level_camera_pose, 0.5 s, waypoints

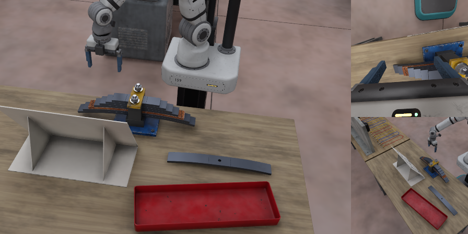R -230 872 1247, 0 100 0, 98 0 -19, 110. Base. Camera 1059, 4 67 74, 100 -6 0
R442718562500600500598500481110 B500500500

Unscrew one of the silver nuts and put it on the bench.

B531497554
